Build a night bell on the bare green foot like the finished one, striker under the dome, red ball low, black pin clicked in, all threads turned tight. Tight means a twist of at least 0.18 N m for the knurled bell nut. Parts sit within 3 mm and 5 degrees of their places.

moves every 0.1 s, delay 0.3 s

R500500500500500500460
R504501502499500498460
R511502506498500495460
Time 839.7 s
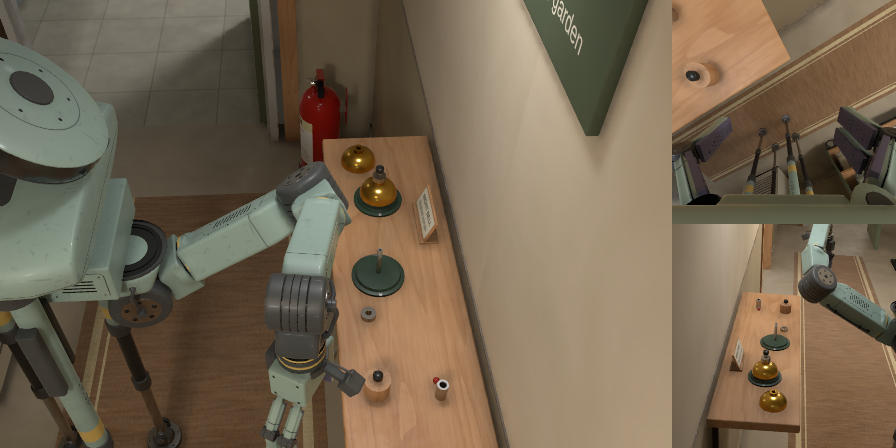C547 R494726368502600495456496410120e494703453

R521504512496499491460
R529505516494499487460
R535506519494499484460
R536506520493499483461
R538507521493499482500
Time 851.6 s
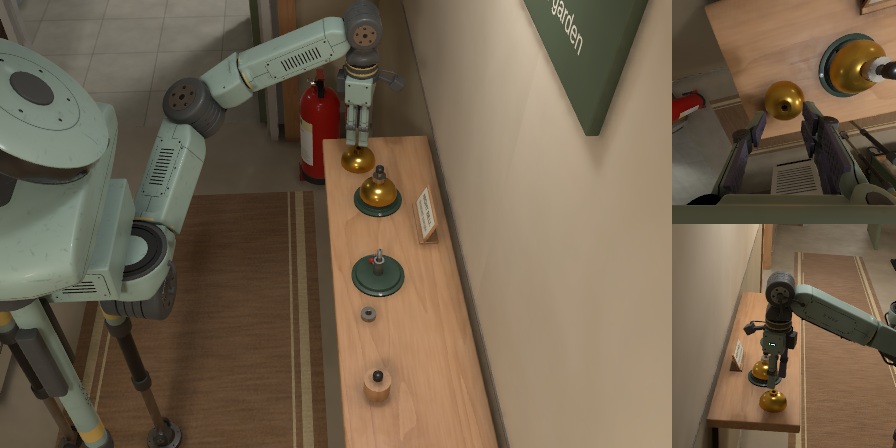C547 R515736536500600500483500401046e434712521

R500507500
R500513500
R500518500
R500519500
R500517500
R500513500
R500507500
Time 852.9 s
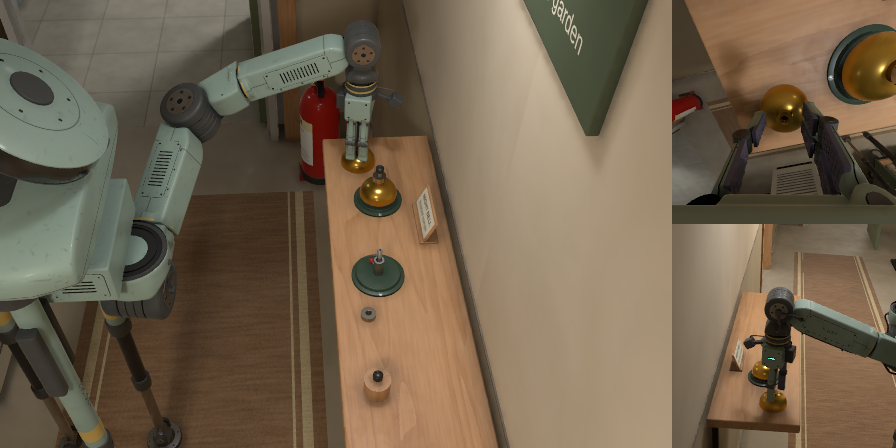C547 R515746536501600500483500401046e431717524

hold
hold
hold
R500500500500500500460
R500500500500500500466
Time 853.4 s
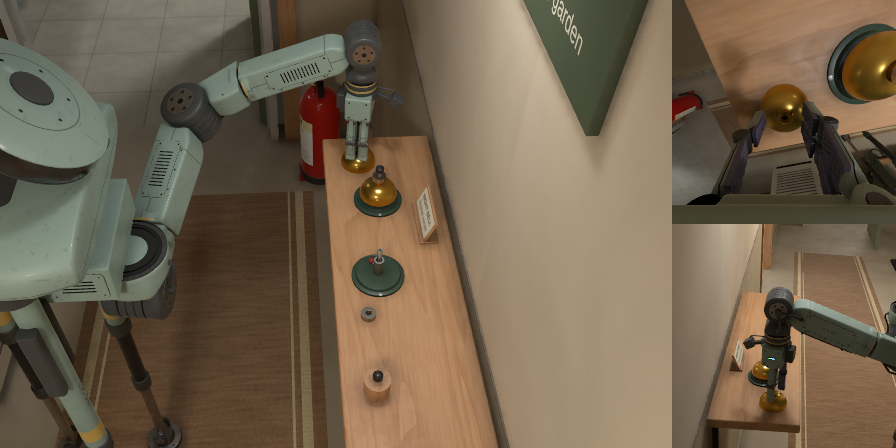C547 R515746536500600500483500401044e432717524

hold
hold
hold
hold
hold
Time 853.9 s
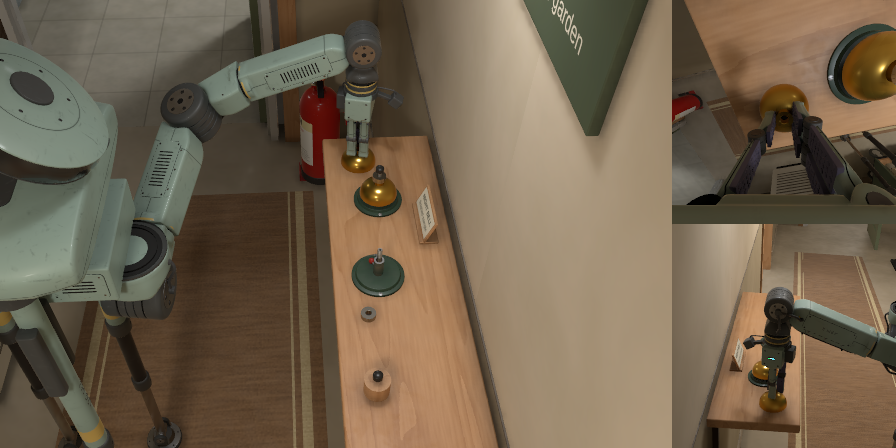C547 R515746536500600500483500401021e432717524

hold
hold
hold
Re499495499
Re496487496
Re495482494
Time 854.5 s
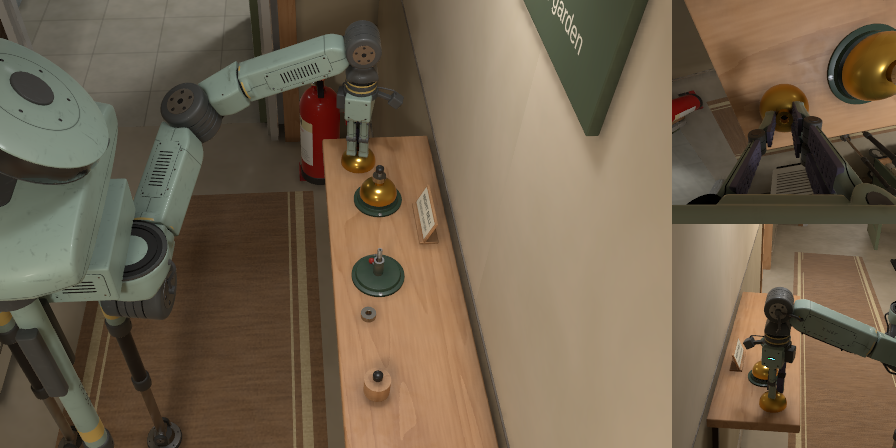C547 R515746536500600500483500401020e432717524

hold
hold
hold
R500499500e499496498
R500494500e499491498
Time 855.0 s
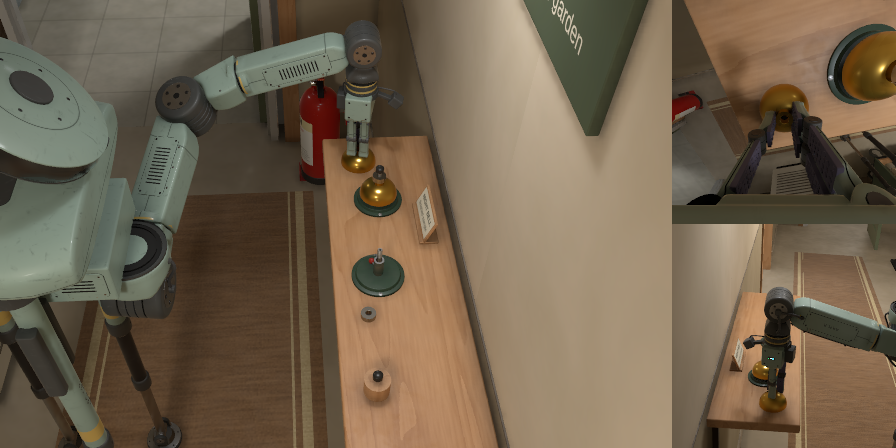C547 R515746536500600500483500401020e430712522

R500487500e499486499
R500479500e500481500
R500474500e501477499
R500473500e501476499
R500475500e501477499
R500479500e500479500
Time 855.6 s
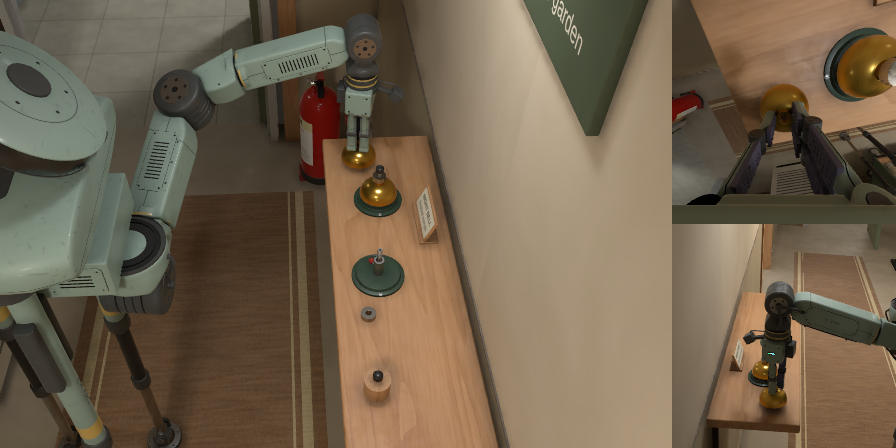C547 R515741536500600500483500401020e430707521

R500480500e500479500
R500479500e500479500
R500479500e500480500
R500479500e500479500
R500481500e499480501
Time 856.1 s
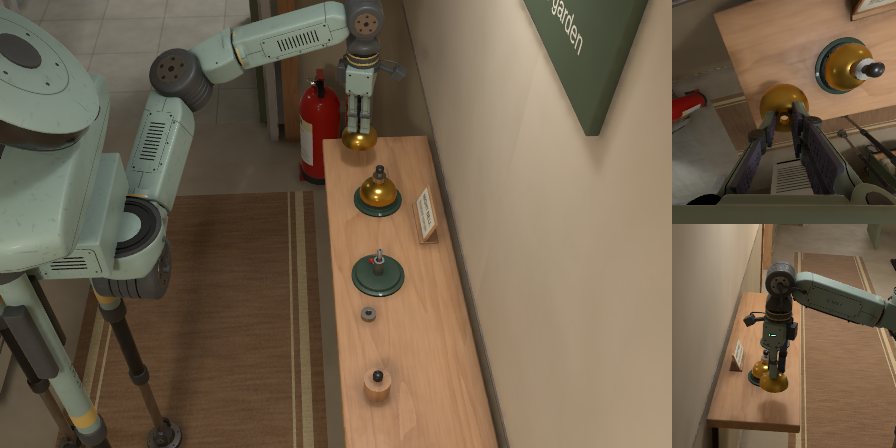C547 R515728536500600500483500401020e430695521

R500486500e498482502
R500492500
hold
R500500500
hold
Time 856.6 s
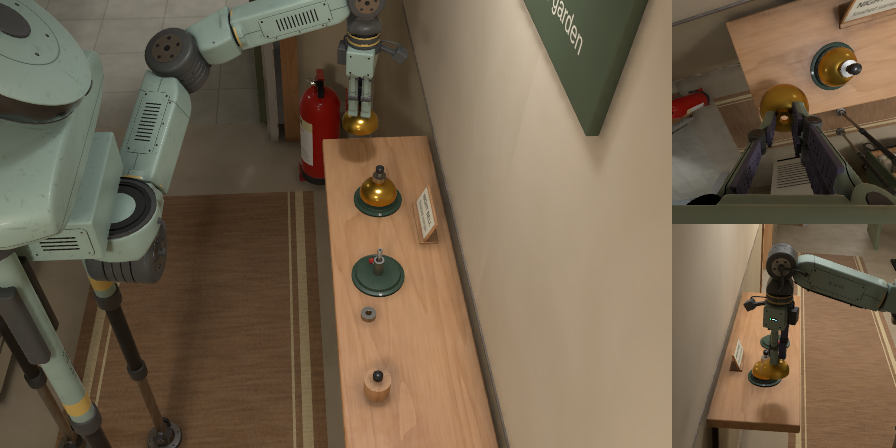C547 R515719536500600500483500401020e430684521

hold
R500494499
R500489496
R501489488e503499499
R502494478e502501500
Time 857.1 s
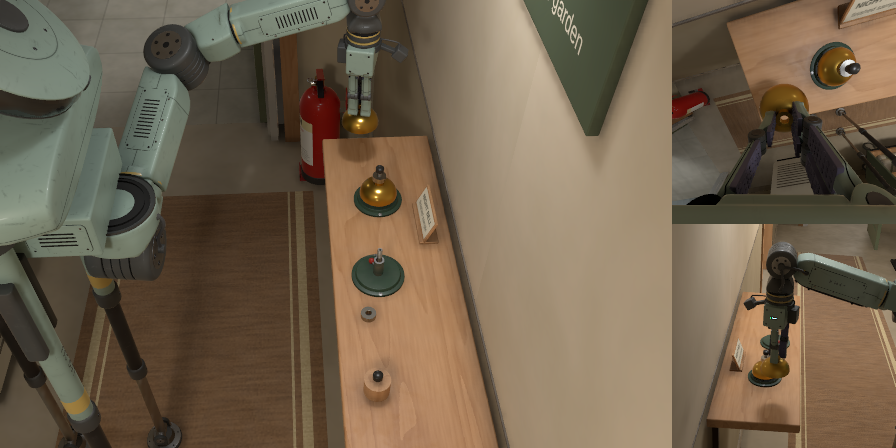C547 R515718536500600500483500401020e430684522

R504499467e501498499
R504500458e501496498
R504502453e504499499
R505504450e508503500
R505506450e510502499
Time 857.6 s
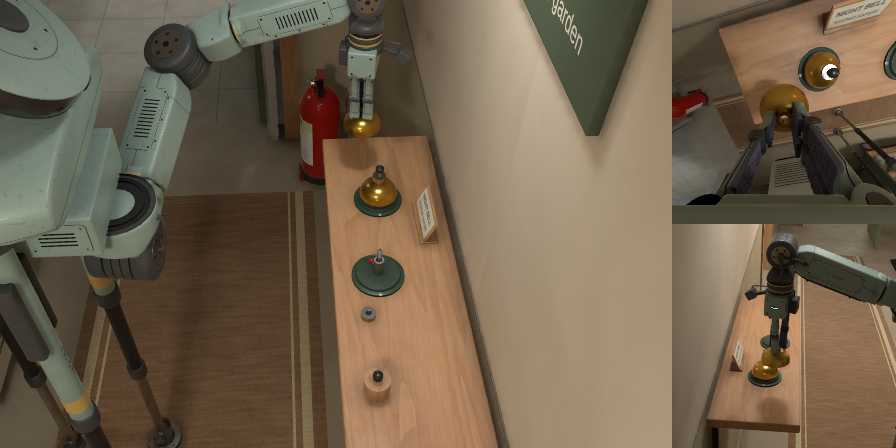C547 R516715527500600500483500401020e431683521

R505506448e512499497
R505506447
R505506447
R505507448
R505507448
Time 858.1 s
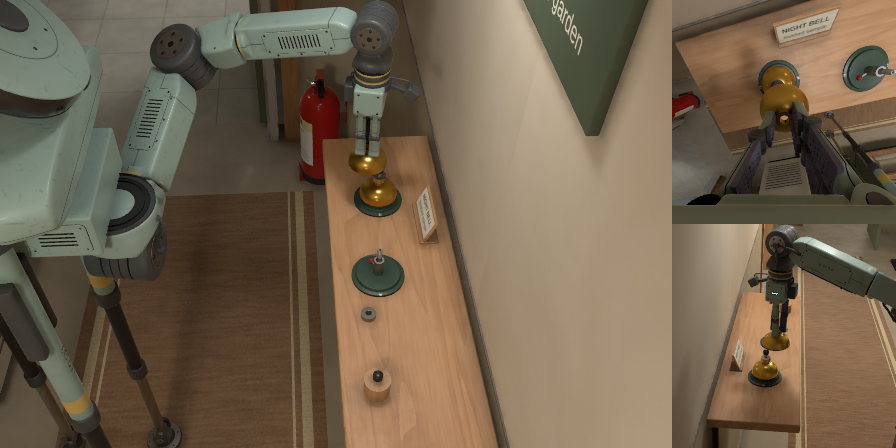C547 R518717504500600500483500401020e434683520

R505507448
R505506449e526502491
R504505456e528510493
R504505464e524507493
R503503474e515501493
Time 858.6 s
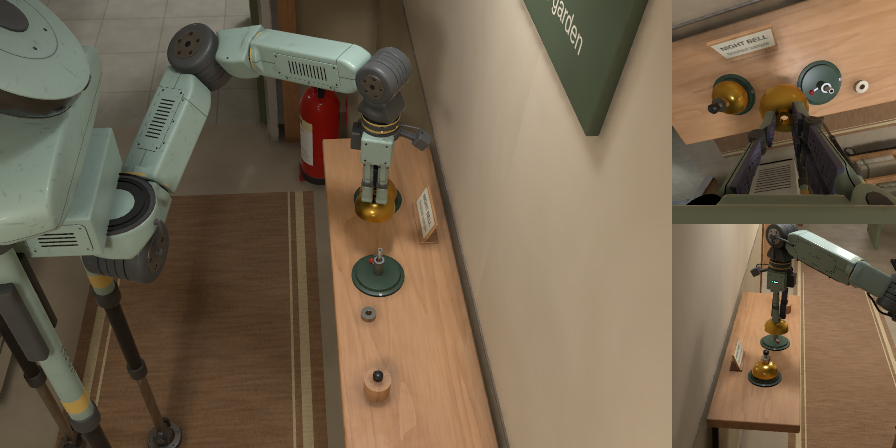C547 R522721474500600500483500401020e444679516

R501502483
R500501492
hold
R500499500
hold
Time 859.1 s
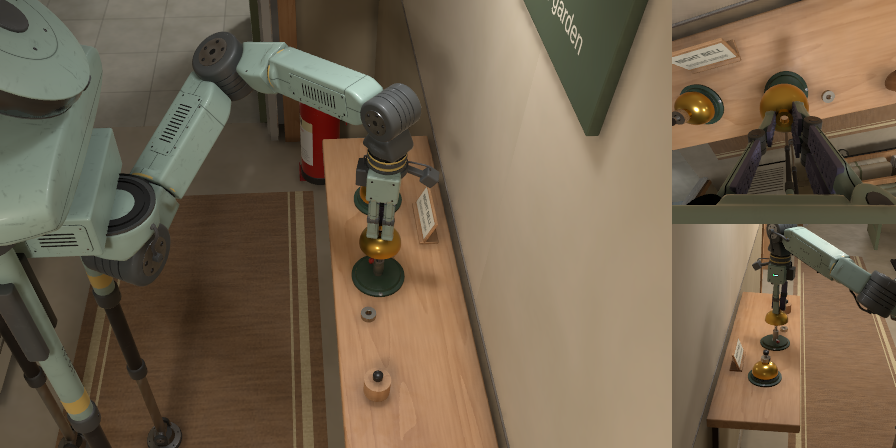C547 R523724457500600500483500401020e454681512

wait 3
R500506500
R501514500
R501520500
R500522500
R499519500
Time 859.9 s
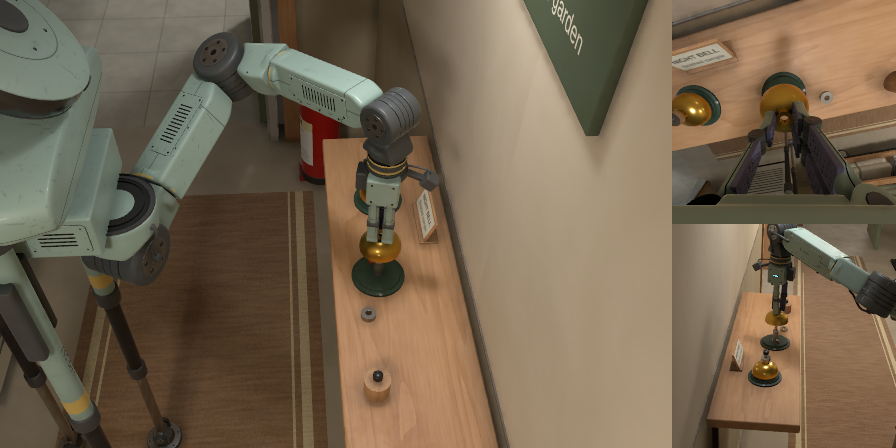C547 R523725456500600500483500401020e455682512

R499515501
R500515500
R500517500
R500516500
R500511500
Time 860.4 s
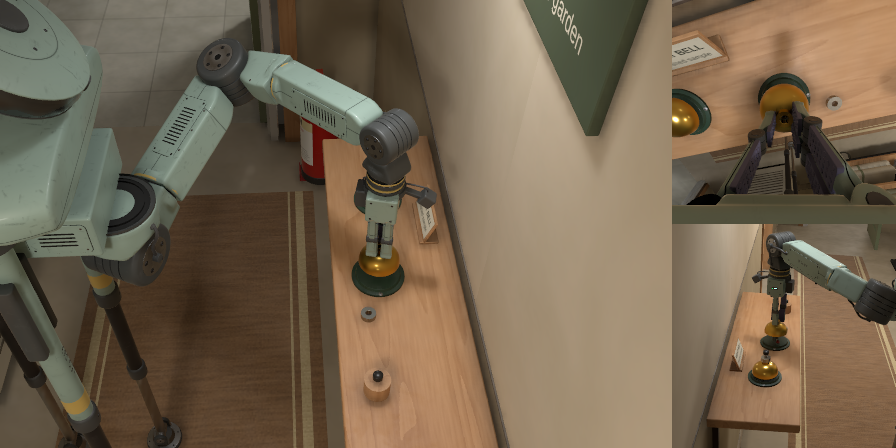C547 R523735456500600500483500401020e455686514

R500505500
hold
hold
R500501500500500500530
hold
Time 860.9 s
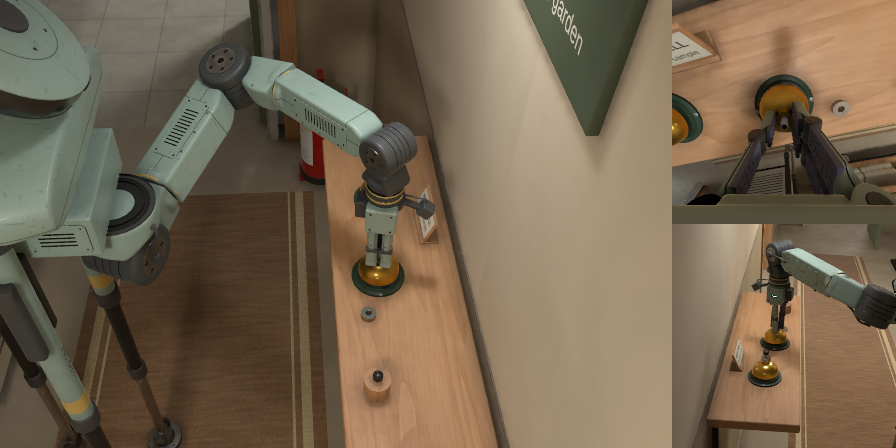C547 R524741456500600500483500401020e455689515

hold
hold
hold
hold
hold
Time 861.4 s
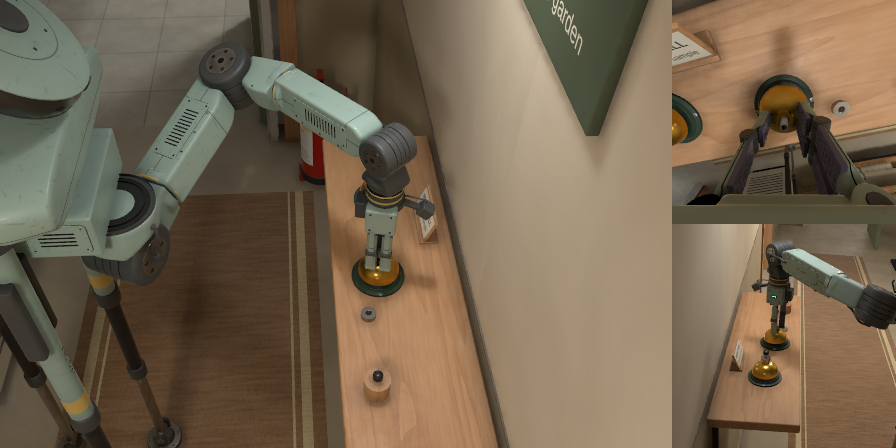C547 R524741456500600500483500401039e455689515

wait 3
R500492500
R500483499500498500500
R498477493500493500500
R496477485500486500500e504485491
R494485475500476500500e512493490
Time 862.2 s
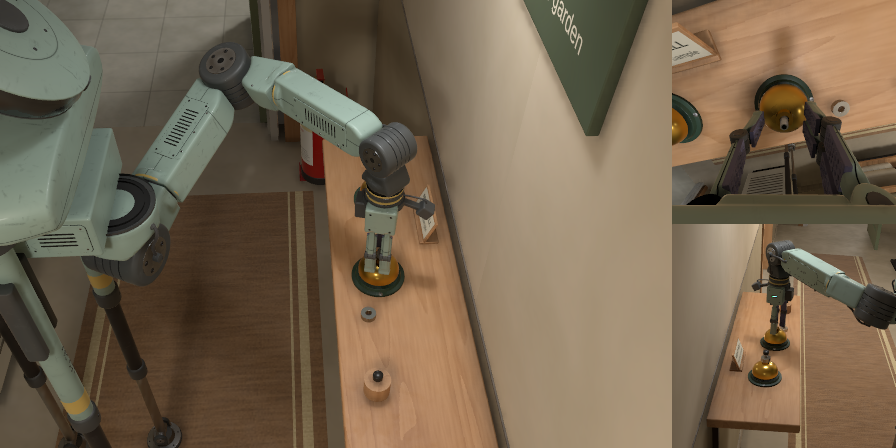C547 R524740456500600500483500401050e455688515

R493494466500467500500e519502490
R492506463500464500500e520504489
R492512464500464500500e521505488
R493519471500471501500e519511492
R495524479500480500500e515512495
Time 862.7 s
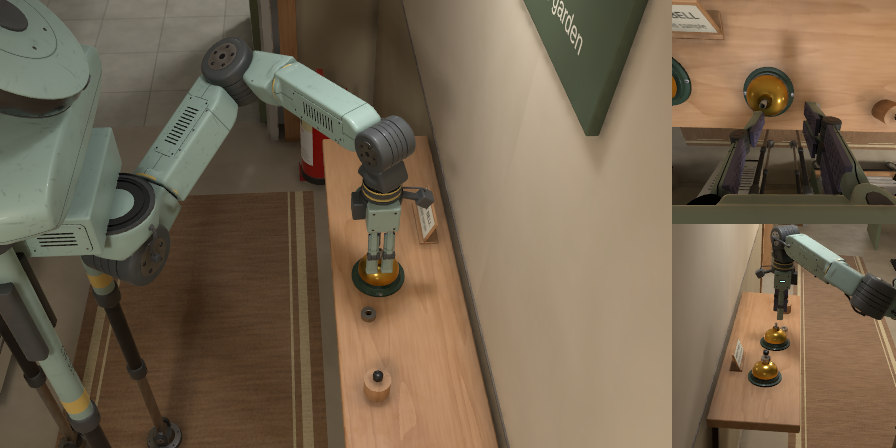C547 R521732447500600500516500401050e459684511

R498524489499489500500
R499517496
hold
R500503500500500500500
hold
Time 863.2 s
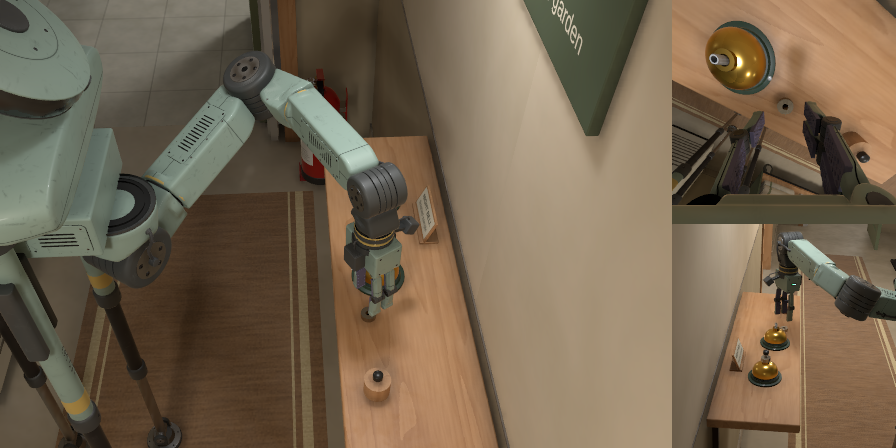C547 R519741433500600500557500418050e467688507

hold
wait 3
R500506500
R500513500
R500518500
R500519500
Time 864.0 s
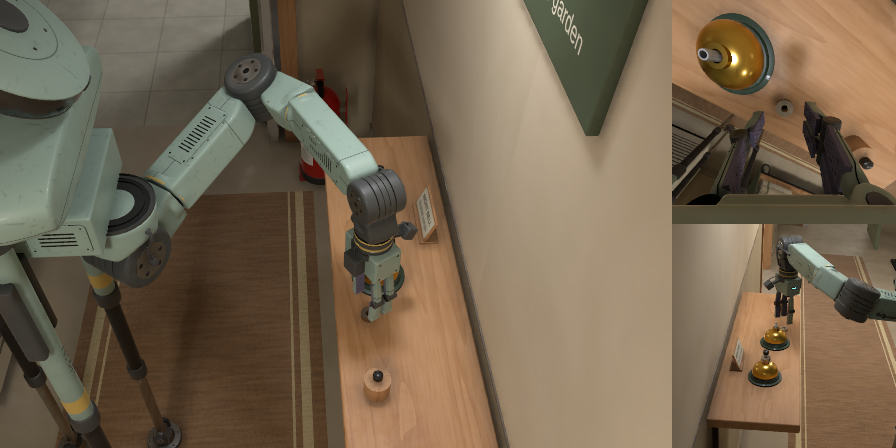C547 R518744433500600500558500419050e467689508

R501516500
R500512500
R500506500
hold
hold
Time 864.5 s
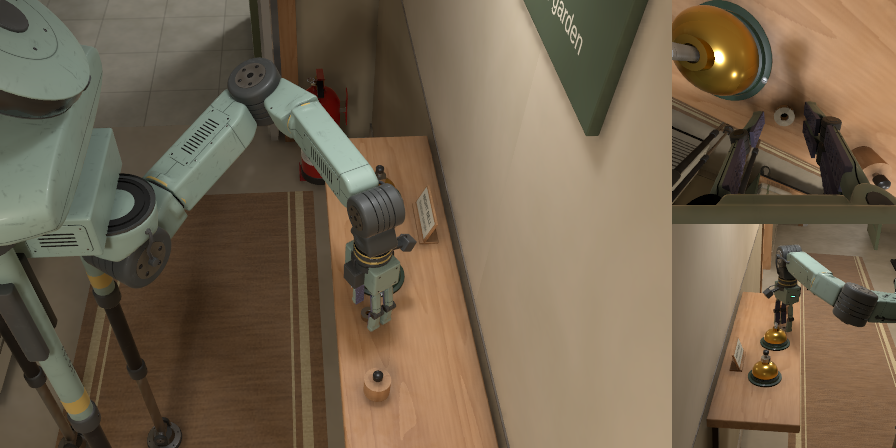C547 R519752433500600500558500418050e468692508

R500500500500500500460
R500500500500500500460
R500500500500500500460
R500500500500500500460
R500500500500500500465
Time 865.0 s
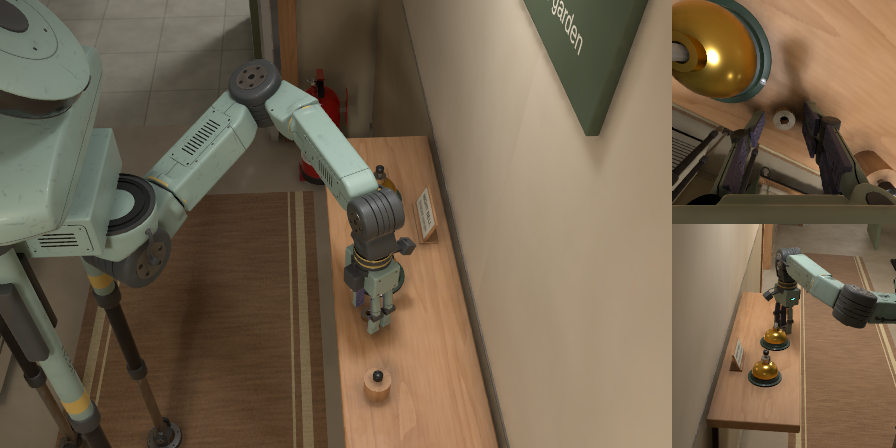C547 R519753433500600500558500418046e469693508

hold
hold
hold
hold
hold
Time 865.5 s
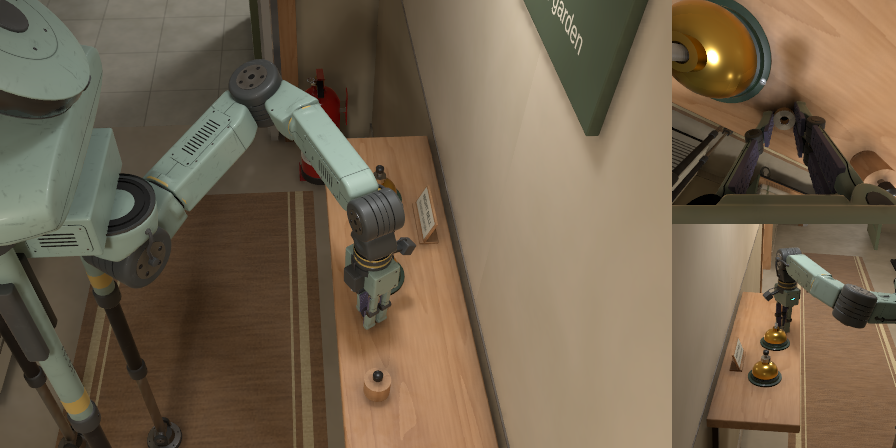C547 R519753433500600500558500418025e469693508

hold
hold
R500492500
R500483501500499500500
R501472503500495500500
R502466506500489500500
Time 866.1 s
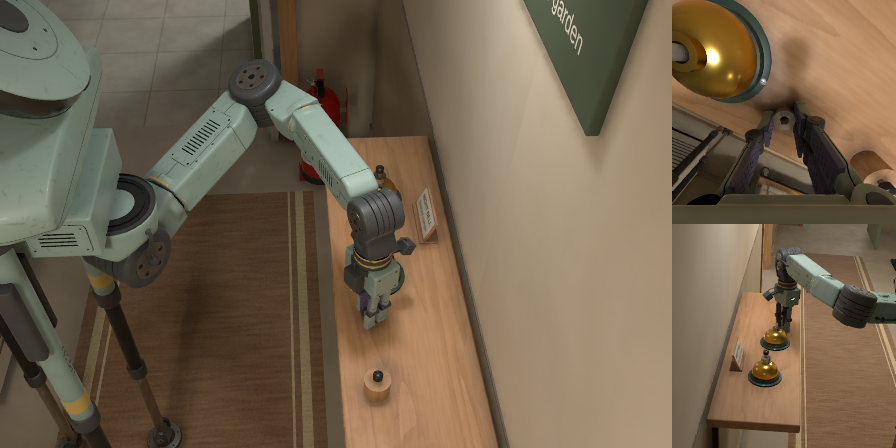C547 R519753433500600500558500418025e469693508

R504465512500479500500e489483500
R505469518500469500500e491495504
R506478522500464500500e491499506
R506486522500463501500e488492504
R506490522500463501500e489494504
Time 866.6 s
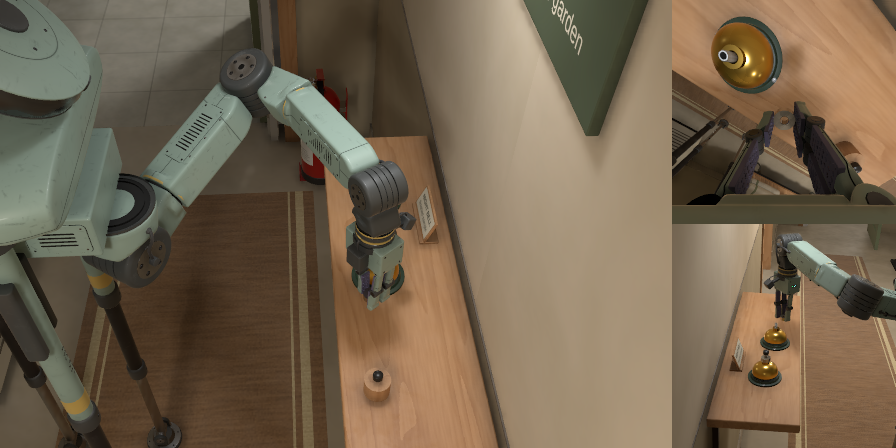C547 R519740436500600500570500429025e465686508

R506490522500462500500e492500505
R507491521501465500500e491497504
R506491519501468500500e490491501
R504493514501475500500
R502495509500483500500
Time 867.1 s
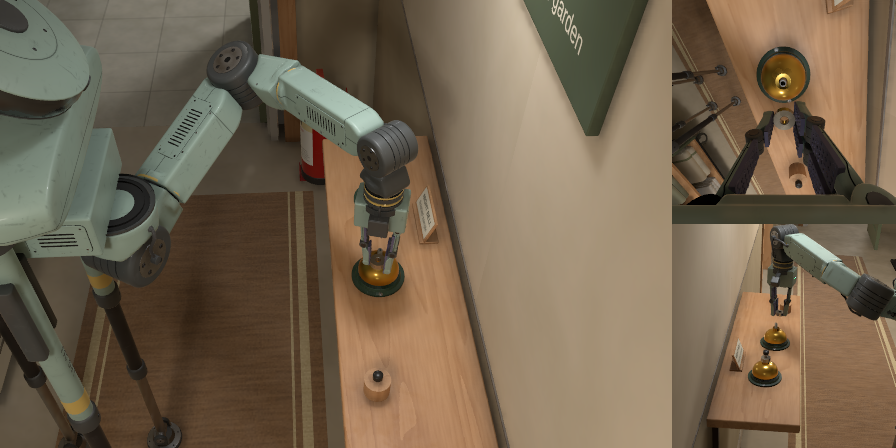C547 R522731447500600499599500488025e460685511

R501498504500492500500
hold
hold
hold
hold
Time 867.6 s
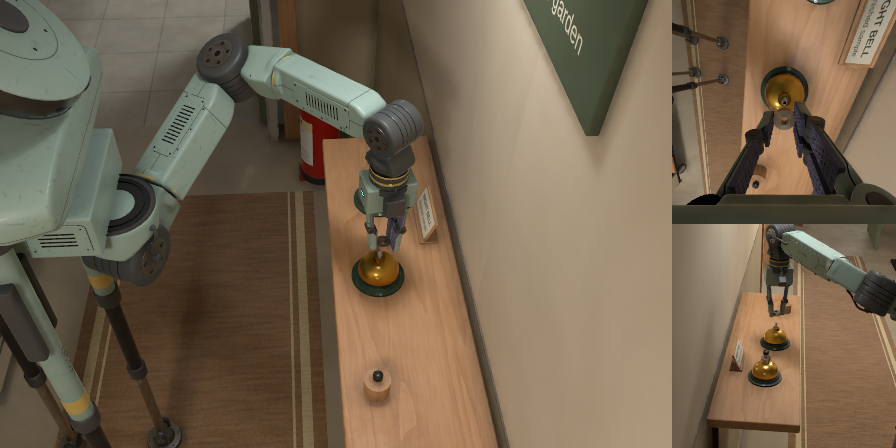C547 R524728454500600500596500527025e456681511

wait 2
R499506504
R498511508
R498514508
R499513504
R499511501
R500510500
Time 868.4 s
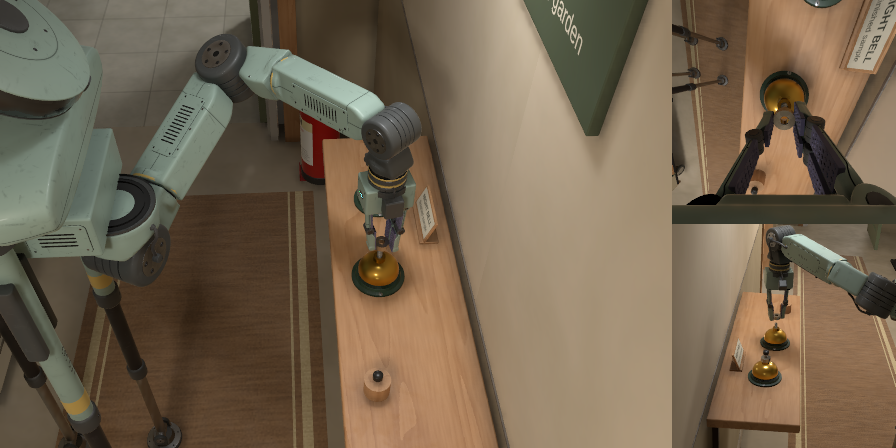C547 R524731456500600500596500527025e455682512

R500508500
R500507500
R500504500
hold
hold
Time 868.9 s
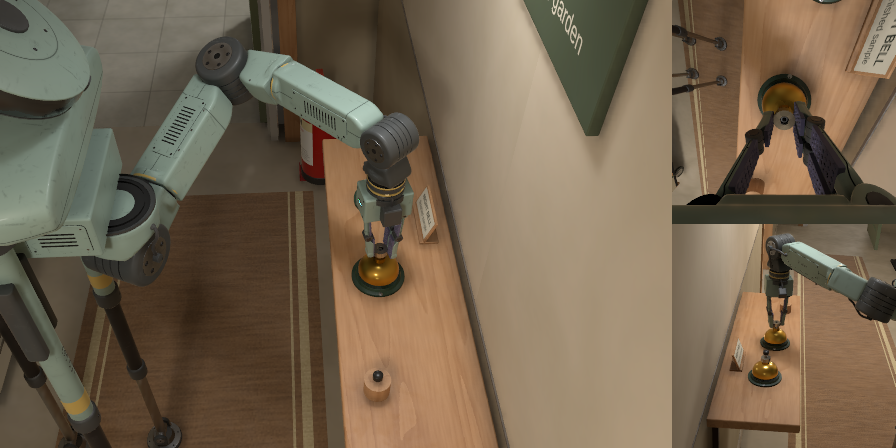C547 R523737456500600500596500527025e455685514

R500501500500511500500
R500501500500524500500
R500501500500540500500
R500501500500550500500e508521505
R500501500500557500500
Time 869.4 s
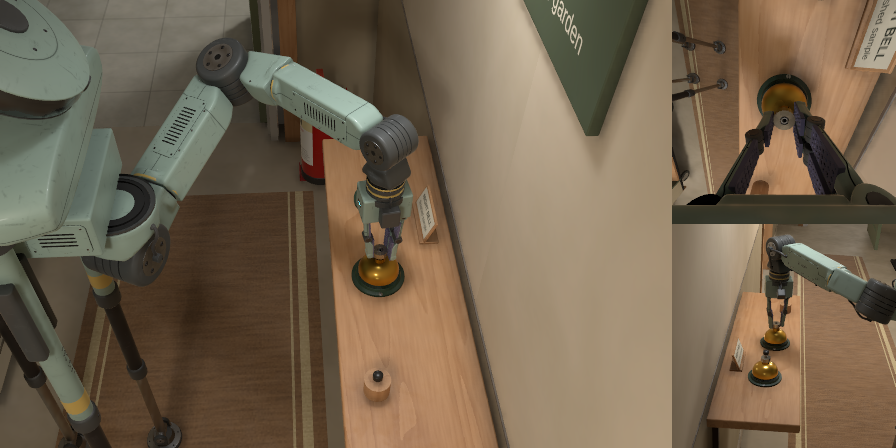C547 R523737456500600500599500516025e455686514

R500501500500557500500
R500501500500557500500e502505501
R500501500500557500500
R500501500500557500500e498497500
R500501500500558500500
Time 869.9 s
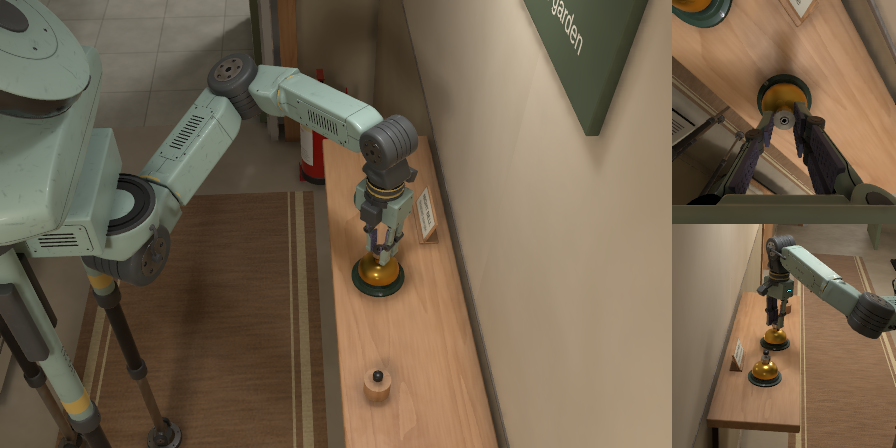C547 R524737456500600500573500431025e458695516

R499501500500558500500e499499500
R499501500500558500500e500500500
R499501500500557500500e500501500
R499501500500557501500e500500500
R499501500500557501500
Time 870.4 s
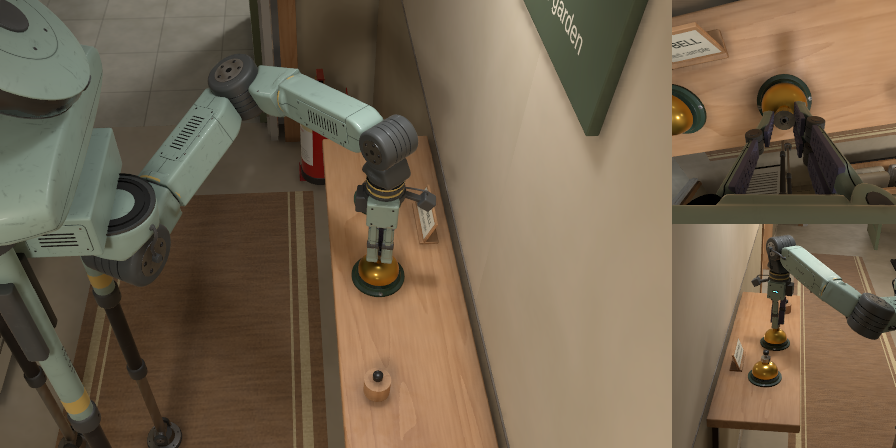C547 R524737456501600500478500402025e458695516

R499501500500557500500e499498500
R499501500500556500500
R499501500501556500500e500498499
R499501501501557500500e500498499
R499501501500557500500e500501500
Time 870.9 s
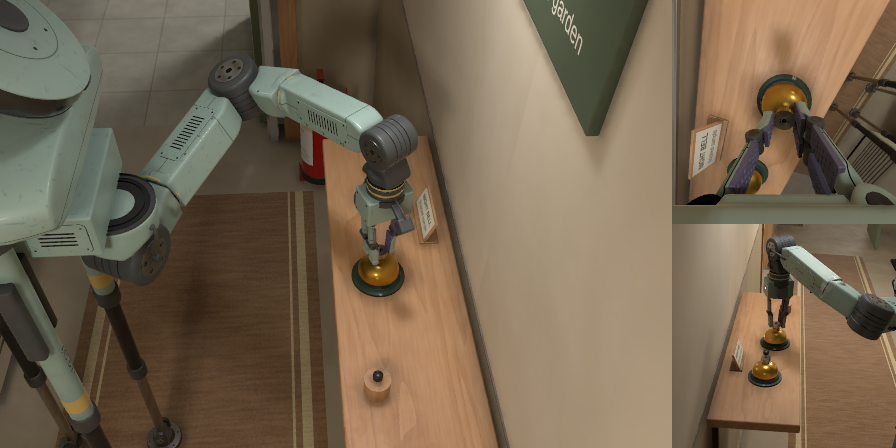C547 R524737456501600500405500468025e458696516

R499501501500557500500e500500500
R499501501500558500500e500500500
R499501501500558500500e499496499
R500501501500556500500
R500501501500556500500e499498500
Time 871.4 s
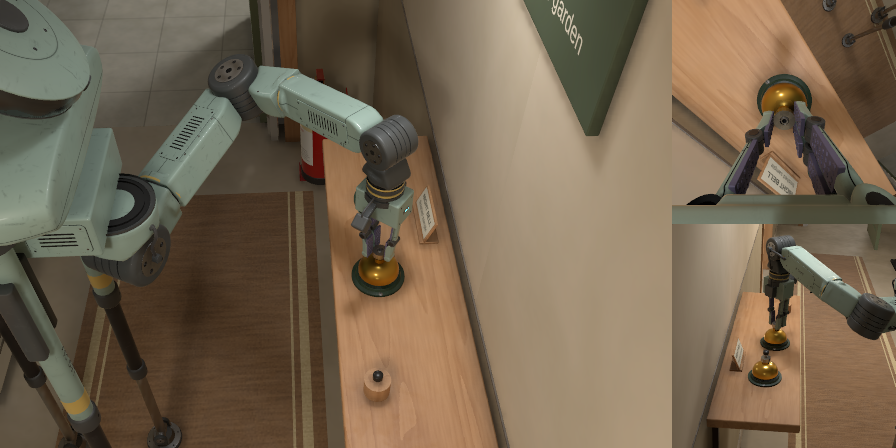C547 R524737456500600500423500564025e458695516

R500501501500558500500
R500501501500558500500e503508501
R500501501500553500500
R500501501500535500500
hold
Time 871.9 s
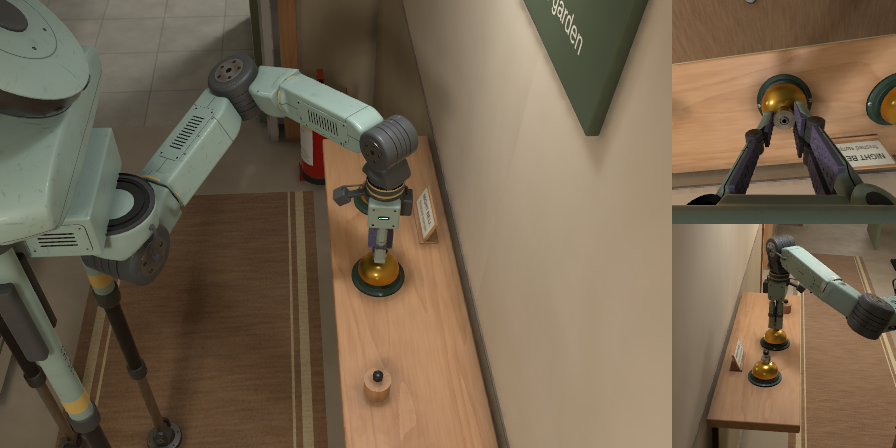C547 R523737456500600500515500599025e459695516

hold
R500500501500500500500
hold
R500501501500498500510
R500501501500486500500
R500500501500473500500
R500499499500459500500
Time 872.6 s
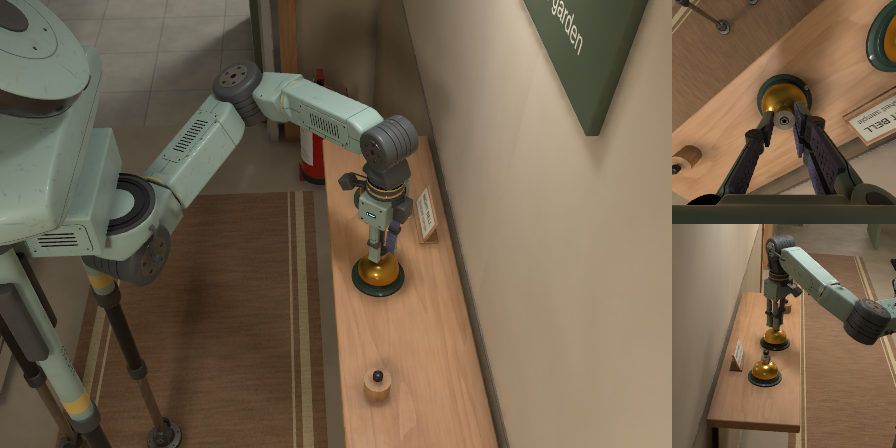C547 R523737456500600500554500584025e460699516

R500500499500449500500
R500500500500445500500
R500500501500445500500
R500500500500445500500e491477495
R500501500500444500500e494486497
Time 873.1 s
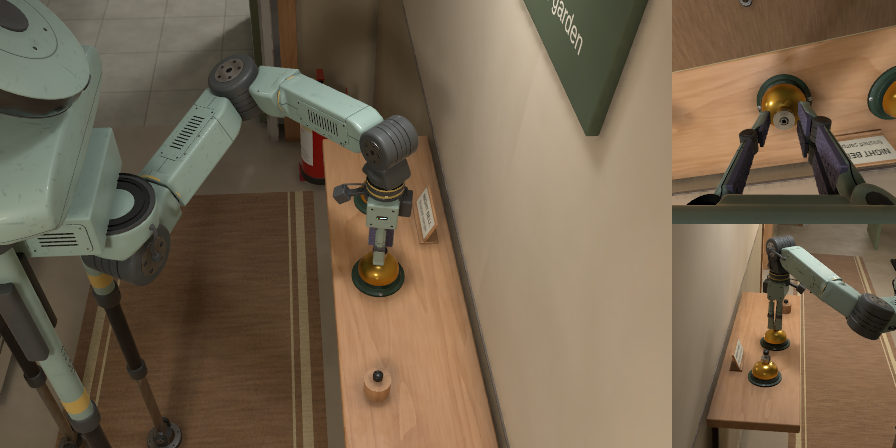C547 R523738456500600500501500600035e458695516

R501500500500443500500e498495499
R501501500500445500500e501503501
R500501500500443500500e500500500
R500501500500443500500e498496499
R500500500500444500500e499499500
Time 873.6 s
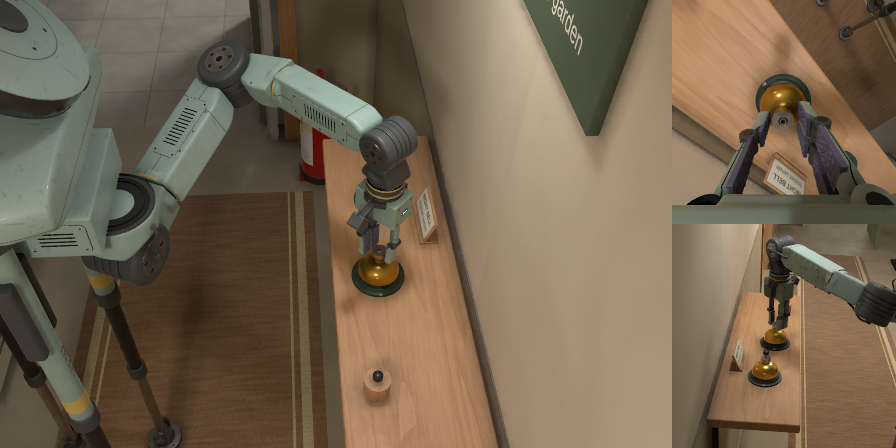C547 R523738456500600500417500555035e455687515

R500500500500444500500e499499500
R500500500500444500500e501503501
R500500500500444500500e500499500
R500500500500444500500e500502501
R500500500500444500500e499499500
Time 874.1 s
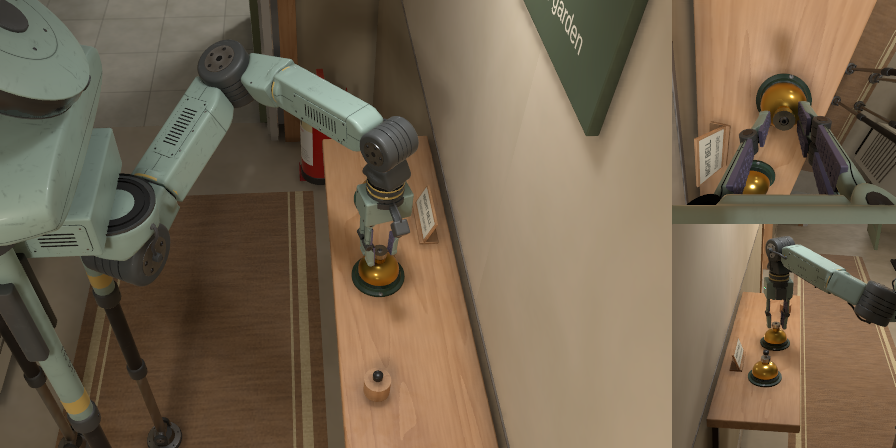C547 R524738456500600500409500458035e455687514

R500500500500444500500e501502500
R500500500500443500500e500499499
R500500500500444500500e501502500
R500500500500444500500e500500500
R500500500500444500500e502502500
